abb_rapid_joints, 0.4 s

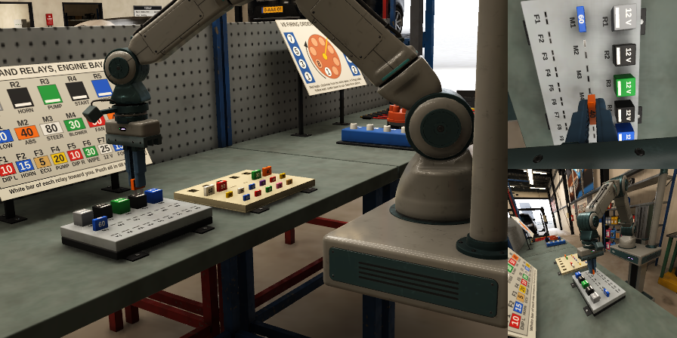R joints -24 38 1 86 -1 56 -64, 581 237 962, -1 0 -100, 100 -2 -1, 8. Torso joints 524. Base. Camera -342 1062 1247, 59 -78 -22, -80 -60 -4
MoveAbsJ [-23.8,37.9,1.0,86.2,-0.8,56.4,-63.9], vmax, fine, tool0;
g_MoveTo 7.8;
Set_torso [523.9];
Set_base [0.0,0.0,0.0];

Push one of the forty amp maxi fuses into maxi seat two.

MoveAbsJ [-30.2,43.3,-0.1,80.8,0.2,56.3,-59.0], vmax, fine, tool0;
g_MoveTo 4.9;
